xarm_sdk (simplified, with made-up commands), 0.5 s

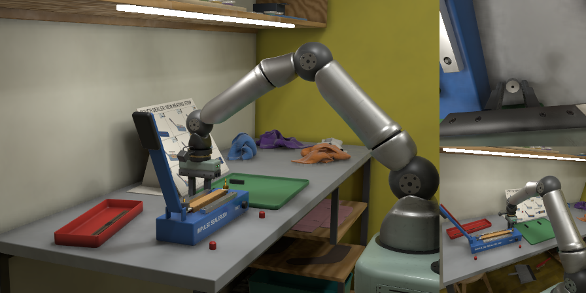R 618 0 18, 0 0 -100, 100 0 0, 33. Camera -116 1472 452, 41 -90 -17, -91 -42 1
arm.set_servo_cartesian([618.3, 0.3, 17.7, 179.9, 0.0, 90.0])
arm.set_gripper_position(256)

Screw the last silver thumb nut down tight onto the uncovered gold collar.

arm.set_servo_cartesian([618.2, 0.3, 14.4, 179.9, 0.0, 90.0])
